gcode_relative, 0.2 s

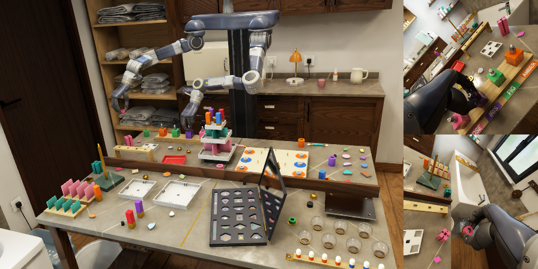R 647 -356 221, 4 -1 -100, 94 -34 5, 17, tips 15 28 124, 24 59 125, 6 60 125, -10 43 56, -22 42 51. L 467 -67 85, 3 1 -100, -99 12 -2, 16, tips 16 -30 124, 24 -60 125, 6 -63 126, -10 -43 56, -22 -41 51. Base. Camera 1787 873 752, -77 -50 -40, -51 86 -9

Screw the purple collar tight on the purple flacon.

T1 G91 G1 X0.0 Y-0.3 Z-0.1 A0.0 B0.0 C0.0 S1.7
T1 M100 (thumb) 0.1 1.1 -0.5
T2 G91 G1 X0.6 Y0.5 Z0.2 A-0.1 B0.0 C-8.5 S1.0
